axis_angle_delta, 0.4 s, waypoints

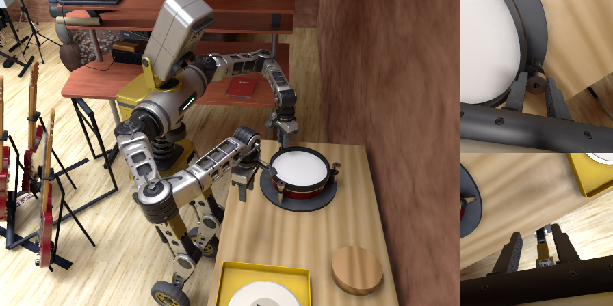R 388 -156 222, 0 0 -100, -1 -100 0, 44. L 376 248 109, 0 0 -100, -80 60 0, 27. Base. Camera 691 -867 1060, -34 67 -66, 91 42 -3

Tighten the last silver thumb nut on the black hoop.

right position: 0.0 0.0 0.0
left position: -0.1 0.1 0.0; rotation: 0.00 0.00 -1.00 27.4; gripper: 1.8
base: 0.0 0.0 0.0
